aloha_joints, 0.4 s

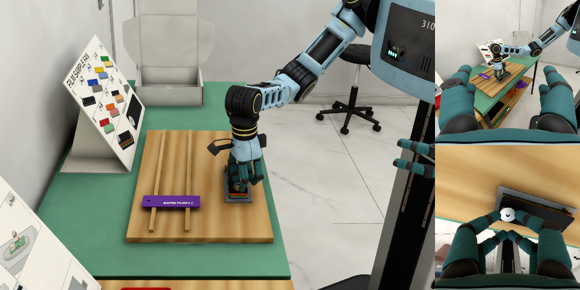R joints 40 4 -36 73 29 -107 132, 502 -74 63, -9 2 -100, -13 -99 0, 20, tips 18 -18 131, 19 19 130, -19 7 127, -19 -7 127. L joints 5 118 -46 115 26 74 130, 354 279 315, 23 -97 -7, -97 -22 -7, 112, tips 19 66 131, 19 -66 131, -19 -66 131, -19 66 131. Torso joints 802. Base. Camera 1024 788 719, -40 -78 -48, -90 44 3
[0.096, 2.056, -0.798, 2.011, 0.451, 1.283, 2.264, 1.00, 0.019, 0.066, 0.131, 0.019, -0.066, 0.131, -0.019, -0.066, 0.131, -0.019, 0.066, 0.131, 0.694, 0.068, -0.634, 1.278, 0.512, -1.875, 2.312, 0.18, 0.018, -0.018, 0.131, 0.019, 0.019, 0.130, -0.019, 0.007, 0.127, -0.019, -0.007, 0.127, 0.802, 0.000, 0.000, 0.000]

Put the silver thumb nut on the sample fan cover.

[0.096, 2.056, -0.798, 2.012, 0.451, 1.283, 2.263, 1.00, 0.019, 0.066, 0.131, 0.019, -0.066, 0.131, -0.019, -0.066, 0.131, -0.019, 0.066, 0.131, 0.673, 0.036, -0.587, 1.276, 0.464, -1.876, 2.502, 0.32, 0.018, -0.025, 0.131, 0.019, 0.027, 0.130, -0.019, 0.021, 0.130, -0.019, -0.021, 0.130, 0.802, 0.000, 0.000, 0.000]
